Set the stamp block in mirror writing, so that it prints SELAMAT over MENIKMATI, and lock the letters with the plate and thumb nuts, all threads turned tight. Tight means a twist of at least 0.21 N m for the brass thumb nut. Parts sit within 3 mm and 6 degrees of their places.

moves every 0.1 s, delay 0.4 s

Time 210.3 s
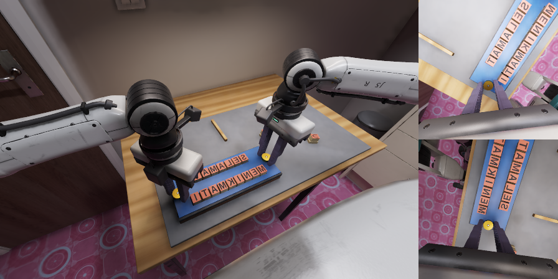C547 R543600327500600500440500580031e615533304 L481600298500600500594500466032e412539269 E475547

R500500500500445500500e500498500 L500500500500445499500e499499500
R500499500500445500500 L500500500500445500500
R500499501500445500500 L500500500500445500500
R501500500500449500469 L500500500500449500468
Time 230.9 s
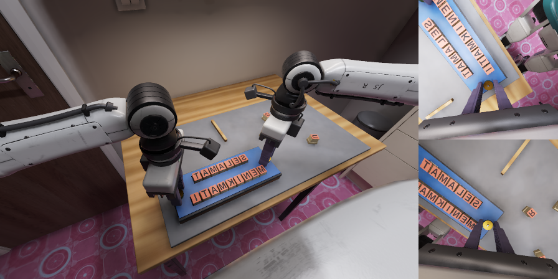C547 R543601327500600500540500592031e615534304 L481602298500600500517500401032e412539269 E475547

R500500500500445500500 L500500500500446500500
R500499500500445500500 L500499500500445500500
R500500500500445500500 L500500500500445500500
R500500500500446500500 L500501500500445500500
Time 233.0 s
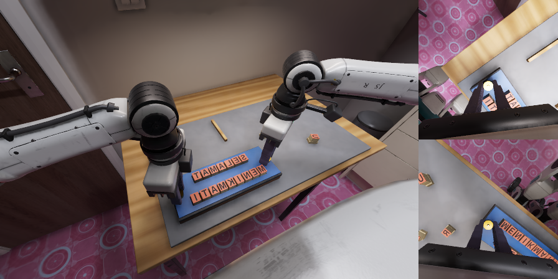C547 R543601327500600500441500419025e615534304 L481601298500600500505500600027e412542269 E475547

R500500500500556500500 L500500500500557500500
R500500500500556500500 L500500500500557500500
R500500500500557500500 L500500500500556500500
R500500500500557500500 L500500500500556500500
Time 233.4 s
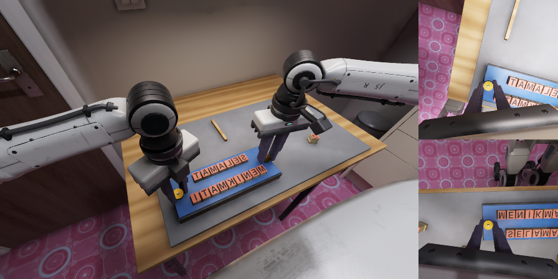C547 R543601327500600500401500485025e615533304 L481601298500600500574500567027e412542269 E475547

R500500500500556500500 L500500500500556500500
R500500500500556500500 L500500500500556500500e500497500
R500500500500556500500 L500500500500556500500
R500500500500556500500 L500500500500556500500
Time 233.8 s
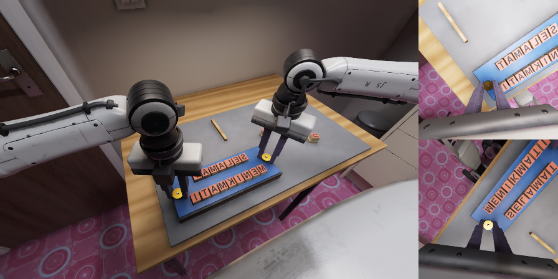C547 R543600327500600500432500574025e615533304 L481601298500600500597500476027e412539269 E475547

R500500500500557500500 L500500500500557500500
R500500500500557500500 L500500500500557500500
R500500500500554500500e499497501 L500500500500554500500e498496500
R500500500500543500500 L500500500500543500500
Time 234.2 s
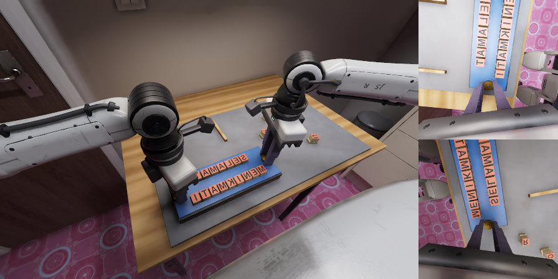C547 R543601327500600500512500599025e615534304 L481601298500600500545500411027e412539269 E475547

R500500500500531500500 L500500500500531500500
R500500500500517500500 L500500500500517500500
R500500500500507500500
hold
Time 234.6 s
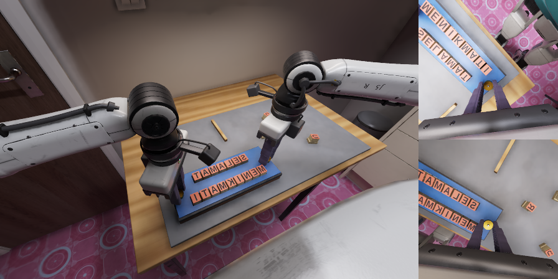C547 R543601327500600500580500559025e615533304 L481601298500600500465500406028e412538269 E475547

hold
L500500500500514500500
L500500500500527500500
L500500500500529500500
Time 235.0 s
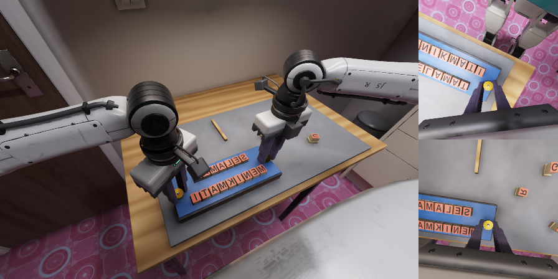C547 R543601327500600500591500541026e615533304 L481601298500600500446500416026e412538269 E475547

L500500500500525500500
L500500500500516500500
hold
hold
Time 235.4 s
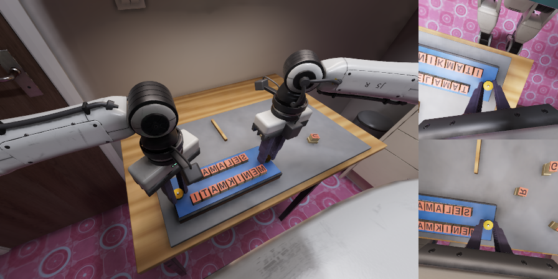C547 R543601327500600500591500541026e615533304 L481601298500600500430500429026e412538269 E475547

L500500500500516500500
L500500500500527500500
L500500500500519500500
hold
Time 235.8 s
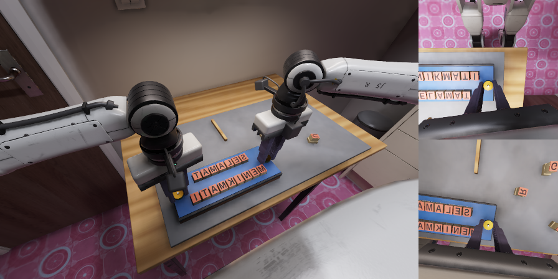C547 R543601327500600500591500541026e615533304 L481601298500600500416500446025e412538269 E475547

L500500500500502500500
hold
R500500500500500500510 L500500500500501500510
R500500500500500500505 L500500500500501500505
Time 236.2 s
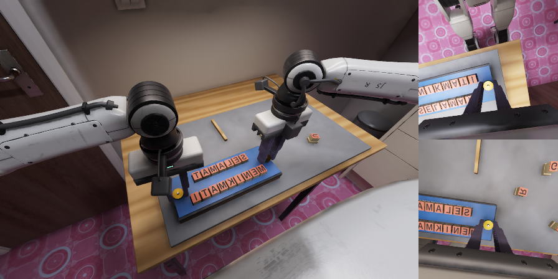C547 R543601327500600500591500541026e615533304 L481601298500600500405500469027e412538269 E475547

hold
hold
hold
hold
R500499500 L500499500
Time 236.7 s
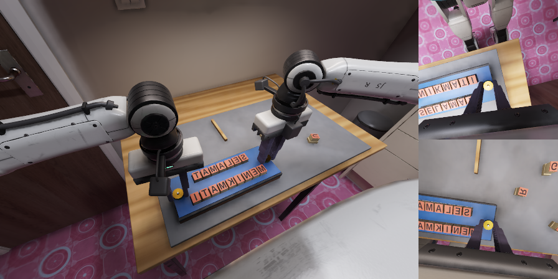C547 R543601327500600500591500541026e615533304 L481601298500600500405500470031e412538269 E475547

R500491500 L500491500
R500481500500500500529 L499481499500499500528e498486500
R502475499 L493475496500497500500
R504473499 L484472492499493500500
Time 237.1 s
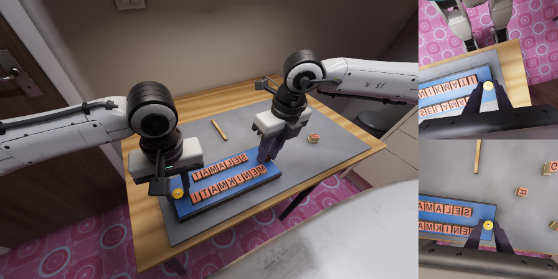C547 R543601327500600500591500541031e615533304 L481601298500600500404500471032e412538269 E475547

R507473497 L469472484499487500500
R510474496 L457473477500482500500
R508478496 L452478474500480500500
R505484498 L450485474499479500500
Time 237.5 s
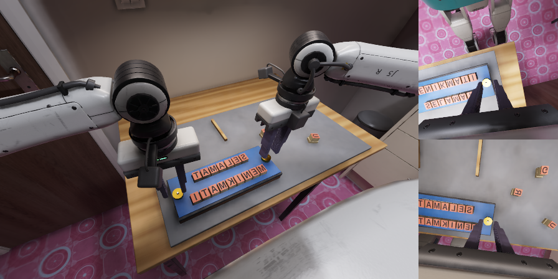C547 R544590326500600500591500541031e615531303 L477590296500600500406500465032e409531267 E475547

R502492500 L450492474499479500500e463496457
L450498474499479501500e465498453
L450500474499479501500
L451501474499479500500
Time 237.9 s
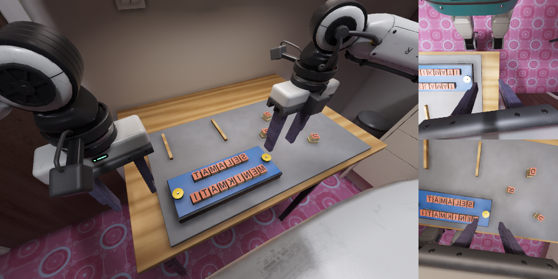C547 R547581325500600500591500541060e617530302 L460581287500600501418501443060e395528257 E475547

L451501474499479500500
L451500474499479501500
L451500474499479501500
L451500474499480500500
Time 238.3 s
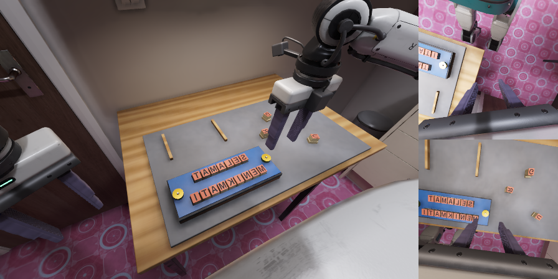C547 R548580325500600500591500541060e617529301 L438580275500600501441501419060e379529236 E475547

L453500475500481500500
L458500478500482501500
L469500484499487501500
L481500491499493501500
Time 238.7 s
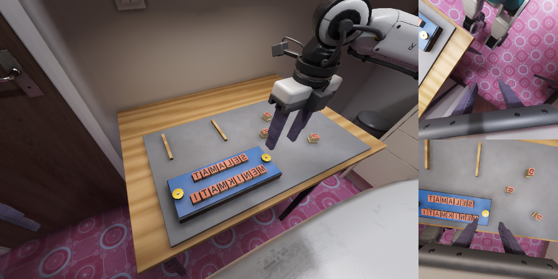C547 R548580325500600500591500541060e617530302 L413580262501600500473500404060e371532203 E475547

L492500496500497501500
L498500499500499501500
hold
hold
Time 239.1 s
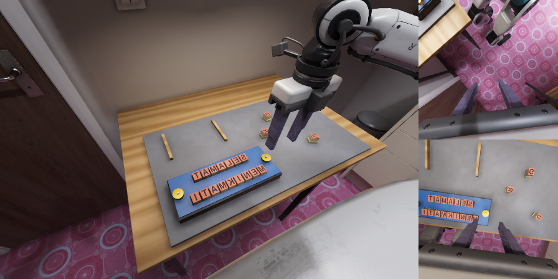C547 R548580325500600500591500541060e617529302 L399580255501600500493500400060e372532187 E475547

hold
hold
hold
hold
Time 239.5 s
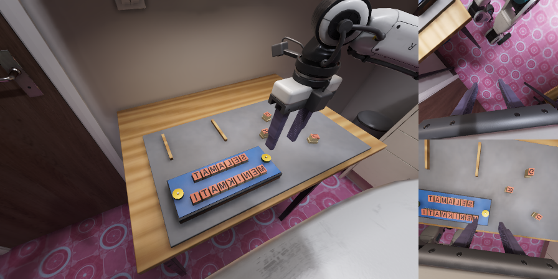C547 R548580325500600500591500541060e617529302 L398580255500600500494500400060e372532187 E475547

hold
hold
hold
hold
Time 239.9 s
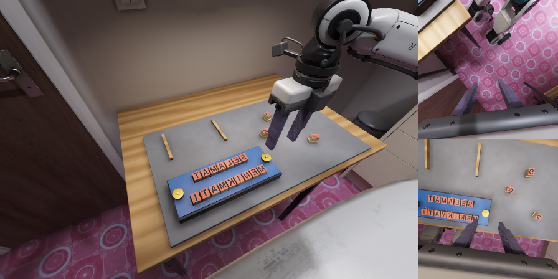C547 R548580325500600500591500541060e617529302 L398580255500600500494500400060e372532187 E475547

hold
hold
hold
hold
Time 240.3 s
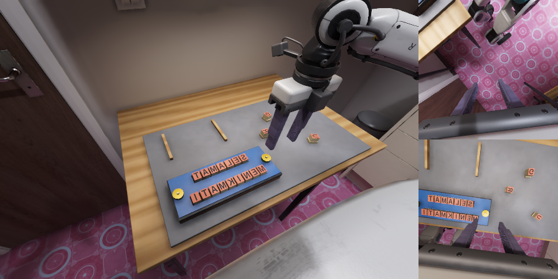C547 R548580325500600500591500541060e617529302 L399580255500600500494500400060e372532187 E475547

done
